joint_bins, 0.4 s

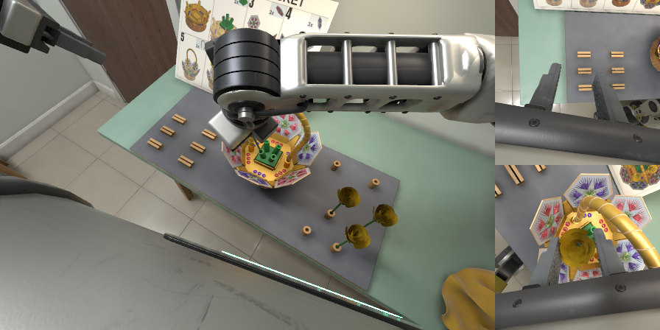R joints 83 -1 -92 108 -122 92 46, 355 104 176, 41 12 -91, 82 -49 30, 39. L joints 121 109 -108 121 -85 70 -12, 370 415 257, 52 -24 -82, -42 -91 0, 40. Torso joints 428. Base. Head 19 60. Camera 103 22 503, 47 16 -87, 32 -95 0

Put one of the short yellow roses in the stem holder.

125 130 124 128 124 125 128 67 128 128 128 128 128 128 128 93 128 128 128 128 128 128
